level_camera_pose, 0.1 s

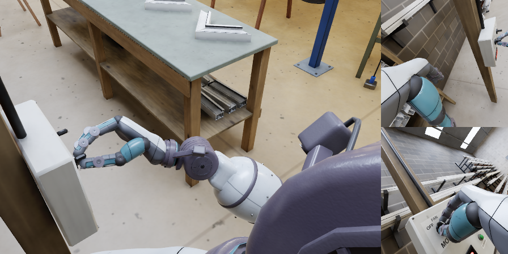R -214 483 453, -79 1 -62, -54 -50 68, 4, tips 21 47 153, 30 71 154, 5 72 155. L -43 318 80, 0 100 0, 99 0 -13, 119, tips 21 14 152, 30 -130 154, 6 -130 154. Camera 1785, 0 66 75, 100 0 0
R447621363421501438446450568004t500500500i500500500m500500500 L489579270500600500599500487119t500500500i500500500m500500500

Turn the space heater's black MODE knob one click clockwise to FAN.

R447621363421501439440476577000t503524490i499484493m501489495 L489580270
